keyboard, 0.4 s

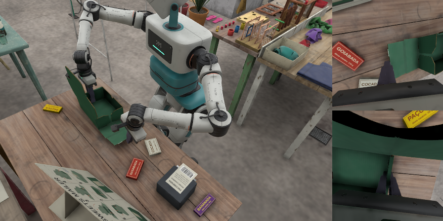R -357 899 947, 6 100 -8, -62 9 78, 9. L -118 875 657, -19 95 24, -60 -30 74, 0. Base. Camera 1722, 4 71 70, 100 -6 0

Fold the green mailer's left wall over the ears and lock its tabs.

R> d1 f1 s2 i4 j3 x2 L> a23 r34 w29 i9 j7 z36
